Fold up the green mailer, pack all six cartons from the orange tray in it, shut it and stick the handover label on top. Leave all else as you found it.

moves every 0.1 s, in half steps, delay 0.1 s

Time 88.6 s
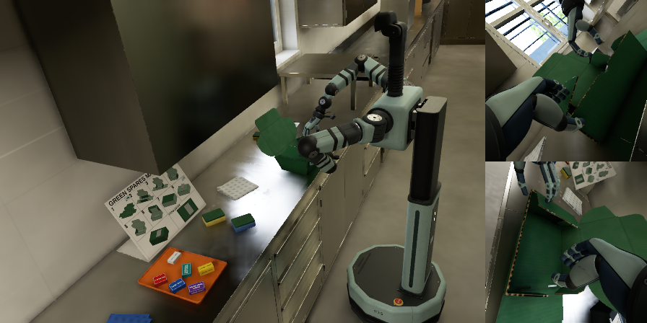C529 R562745731505600502406505467028t513519604i518560606m503559606r489560602e637661765 L547751684473581551537558428053t512493605i518428605m503428605r490427602e542688596

R490494532502464506500 Li500504501
R490494532502464506500
R490494532501466504500
R490494532501466504500
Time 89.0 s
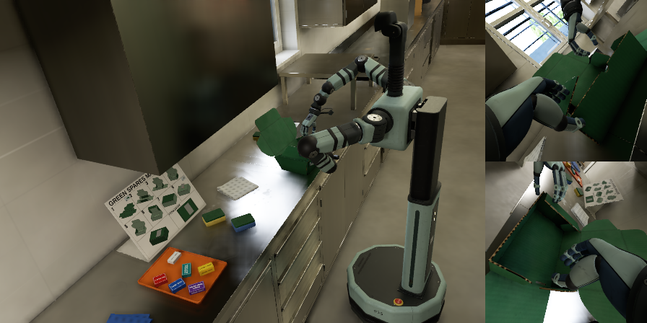C529 R559744738501600504418503442028t513519604i518560606m503559606r489560602e638662767 L547751684473581552537558428053t512493605i517428605m503428605r490427602e542688596

R490494530502464506500 Li501504500
R490496530502466506500
R492496529501468504500
R494496522501476502500
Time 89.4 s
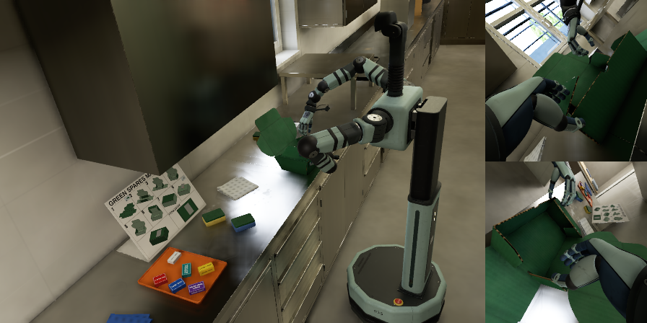C529 R556743745496600504436501423028t513519604i518560606m503559606r489560602e636663765 L547751684473581552537558428053t512493605i518428606m503428605r490427602e542688596

R497496511501486502500 Li500504500
R502498506501494502500
hold
hold
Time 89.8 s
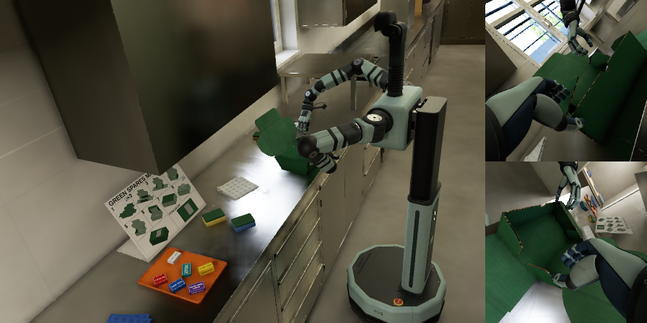C529 R555742748494600504447500415028t513519604i518560606m503559606r489560602e633664764 L547751684473581552537558428053t512493605i518428606m503428605r490427602e542688596

hold
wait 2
R501500498
hold
hold
